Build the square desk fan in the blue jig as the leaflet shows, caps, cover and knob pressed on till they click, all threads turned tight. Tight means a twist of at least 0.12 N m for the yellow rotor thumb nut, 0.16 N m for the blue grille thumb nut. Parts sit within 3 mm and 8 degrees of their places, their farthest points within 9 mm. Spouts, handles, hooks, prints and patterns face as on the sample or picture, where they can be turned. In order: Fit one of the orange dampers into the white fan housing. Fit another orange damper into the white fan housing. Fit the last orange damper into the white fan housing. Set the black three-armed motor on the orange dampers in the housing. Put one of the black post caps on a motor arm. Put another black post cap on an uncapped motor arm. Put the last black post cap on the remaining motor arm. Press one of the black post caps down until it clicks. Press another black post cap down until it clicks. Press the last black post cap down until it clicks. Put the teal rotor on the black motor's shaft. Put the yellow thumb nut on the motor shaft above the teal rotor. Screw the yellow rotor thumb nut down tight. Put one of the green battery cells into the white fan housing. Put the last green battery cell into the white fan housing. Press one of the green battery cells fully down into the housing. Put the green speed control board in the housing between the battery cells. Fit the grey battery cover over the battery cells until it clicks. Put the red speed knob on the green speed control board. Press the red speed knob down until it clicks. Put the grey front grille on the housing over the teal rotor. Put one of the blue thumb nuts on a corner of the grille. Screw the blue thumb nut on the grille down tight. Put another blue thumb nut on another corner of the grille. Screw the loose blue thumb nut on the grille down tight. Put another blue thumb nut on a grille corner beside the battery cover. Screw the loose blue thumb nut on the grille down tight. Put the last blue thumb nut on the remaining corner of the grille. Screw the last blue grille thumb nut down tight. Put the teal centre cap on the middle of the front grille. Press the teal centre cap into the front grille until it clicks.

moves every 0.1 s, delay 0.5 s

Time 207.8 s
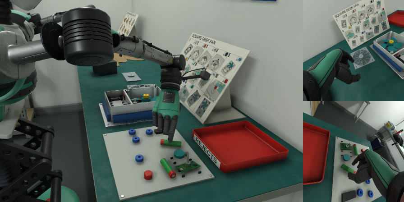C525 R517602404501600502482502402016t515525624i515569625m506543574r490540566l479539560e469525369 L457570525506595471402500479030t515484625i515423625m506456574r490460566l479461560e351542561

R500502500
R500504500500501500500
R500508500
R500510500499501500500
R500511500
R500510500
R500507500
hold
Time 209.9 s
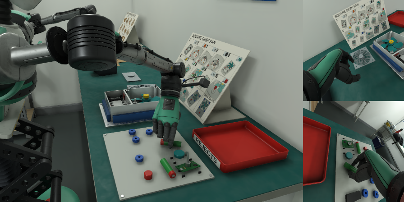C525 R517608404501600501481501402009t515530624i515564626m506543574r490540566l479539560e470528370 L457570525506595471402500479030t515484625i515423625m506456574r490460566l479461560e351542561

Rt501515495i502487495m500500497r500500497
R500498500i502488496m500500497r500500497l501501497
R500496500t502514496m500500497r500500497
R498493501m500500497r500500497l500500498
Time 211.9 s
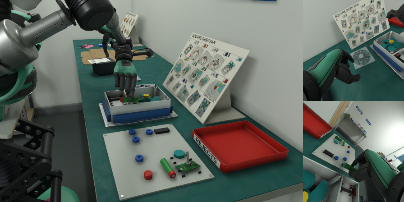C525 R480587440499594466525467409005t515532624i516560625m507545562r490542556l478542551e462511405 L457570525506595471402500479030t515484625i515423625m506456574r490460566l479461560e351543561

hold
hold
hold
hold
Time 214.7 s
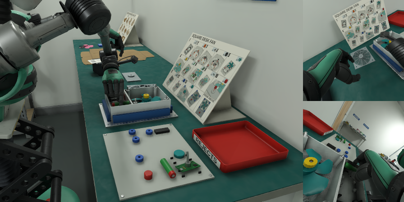C525 R473597447512592462522460411007t515532624i516563626m507545562r490543556l478542551e458516420 L457571525506595471402500479030t515484625i515423625m506456574r490460566l479461560e351543561

Rt500499500m500499509r500499504l500499503
R500498500i499500500m500500507r500499503l501499505
R499495501m500500505r500499505l501499504
R499492502
R499489503r500500504l500499502e500497497
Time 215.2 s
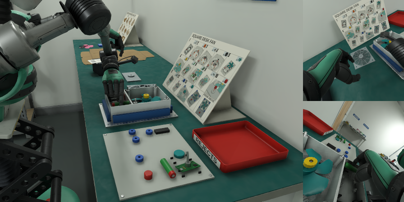C525 R473597447512592462522460411011t515529624i516565626m507544564r490542557l478541552e458516420 L457570525506595471402500479030t515484625i515423625m506456574r490460566l479461560e351543561

R499488502l500500501e501498497
R499490501l500500501
R500493500
hold
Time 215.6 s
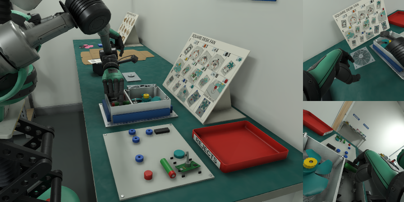C525 R473595447512591462523460411011t515528624i515566626m507543573r490540564l479539558e457515420 L457570525506595471402500479030t515484625i515423625m506456574r490460566l479461560e351543561

hold
hold
R500499499506499502500t500504501i501494500e506498488
R500498497512498504500
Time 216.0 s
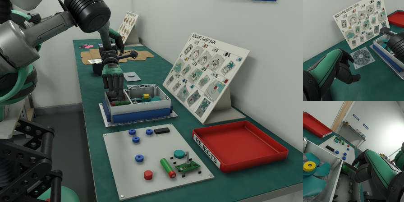C525 R472591448512592462522460411011t515528624i515566626m507543574r490540566l478539559e457514419 L457570525506595471402500479030t515484625i515423625m506456574r490460566l479461560e351543561

R502498494520497506500t500505500i501494500e509483462
R502498493524496508500t500506500i500495500
R502498494522496508500t501514495i502486495m500500499r500500499l501500499
R501498496517497506500t500502500i500498500m499500501r500500501l501500500
R501500498509499503500t500499501
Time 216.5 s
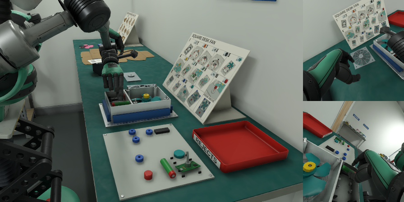C525 R472591448512593464523462410010t515529624i515565626m507543574r490540566l478539559e458514417 L457571525506595471402500479030t515484625i515423625m506456574r490460566l479461560e351543561

R500501499r500500501
R500504500
R500507500
R500508500
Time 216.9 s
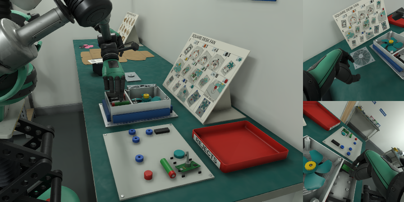C525 R473591447503600493530492405000t515537624i516555625m507543574r490540566l479539559e462508400 L457570525506595471402500479030t515484625i515423625m506456574r490460566l479461560e351542561

R501507500
R501507501
R501508501t500501499
R500510501i500500499
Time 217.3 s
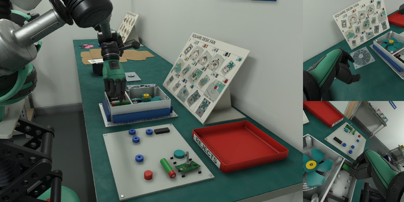C525 R473591447501600501531501405000t515536625i516556626m506543575r490540566l479539559e463509395 L457570525506595471402500479030t515484625i515423625m506456574r490460566l479461560e351542561

R500511500e504508501
R500512500t500501500i500498499e505510500
R500511500t500503499i501496499e504509502
R500509500t501509497i502491497m500500498r500500498l500500499e502505502
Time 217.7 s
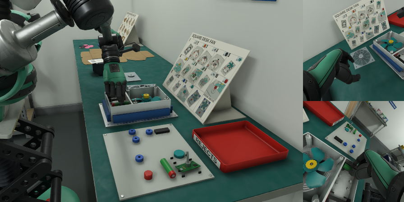C525 R473594447501600501531500405000t515536625i516557626m506543575r490540566l479539559e464510396 L457570525506595471402500479030t515484625i515423625m506456574r490460566l479461560e351542561

R500509500m500500497r500500497l500500498
hold
Rm500500498
Ri501491498
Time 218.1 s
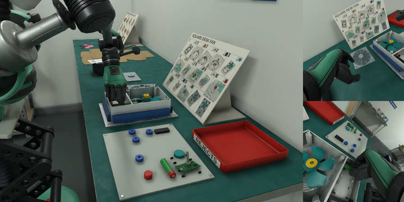C525 R473597447501600501531500405003t515534625i516560626m506543575r490540566l479539559e465513397 L457570525506595471402500479030t515484625i515423625m506456574r490460566l479461560e351543561

hold
Rt501507498i501493498
R500506500t500502500i500498499
R500503500t500499500i500500499
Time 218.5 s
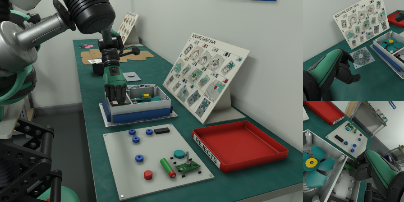C525 R473597447502600500531499405002t515534624i516560625m506544572r490540564l479539558e465513397 L457570525506595471402500479030t515484625i515423625m506456574r490460566l479461560e351543561

R500501500t500498500i500501500
R500500499501500501500t500498500i500502500
R500500499t500497500i500503500
R500499499t500495500i500506500m500500501
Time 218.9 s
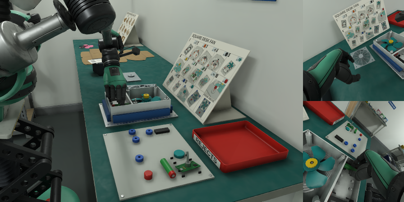C525 R473597447502600500531499405003t515534624i516560626m506544571r490540564l479539558e465513397 L457570525506595471402500479030t515484625i515423625m506456574r490460566l479461560e351543561

R500496499i499507500m500500502r500500501l500500501
R501491499i499507500r500500502l500500502
R500486499i499506500
R499482499i499505500m500500501
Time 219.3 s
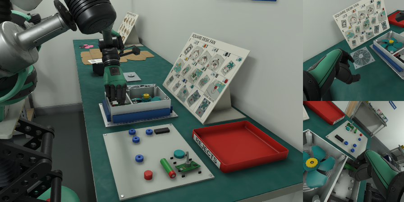C525 R473597447501600500532500405005t515532625i516561626m506544572r490540564l479539558e465512397 L457570525506595471402500479030t515484625i515423625m506456574r490460566l479461560e351543561

R498484499i499501500e494488497
R499488499i500498500e493487498
R499494500i500497500
hold
